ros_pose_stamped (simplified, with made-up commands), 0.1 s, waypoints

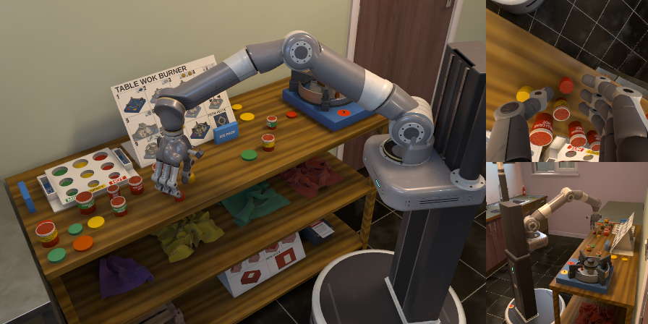R 763 -62 62, 5 8 -100, 58 81 10, 49, tips 0 -37 176, 30 35 178, 0 35 178, -30 35 178. Base. Camera 619 1108 1010, -5 -80 -60, -100 9 -4
pose: {position: {x: 0.7633, y: -0.0620, z: 0.0616}, orientation: {x: 0.304, y: 0.951, z: 0.047, w: 0.013}}
gripper: {position: 0.0491}
thumb: {thumb_x: 0.0000, thumb_y: -0.0374, thumb_z: 0.1761}
index: {index_x: 0.0303, index_y: 0.0348, index_z: 0.1781}
middle: {middle_x: 0.0000, middle_y: 0.0350, middle_z: 0.1782}
ring: {ring_x: -0.0303, ring_y: 0.0351, ring_z: 0.1783}
base: {forward: 0.0000, left: 0.0000, turn_left: 0.000}

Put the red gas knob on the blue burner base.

pose: {position: {x: 0.7623, y: -0.0635, z: 0.0361}, orientation: {x: 0.305, y: 0.951, z: 0.047, w: 0.014}}
thumb: {thumb_x: 0.0000, thumb_y: -0.0376, thumb_z: 0.1760}
index: {index_x: 0.0303, index_y: 0.0346, index_z: 0.1780}
middle: {middle_x: 0.0000, middle_y: 0.0354, middle_z: 0.1781}
ring: {ring_x: -0.0303, ring_y: 0.0345, ring_z: 0.1782}
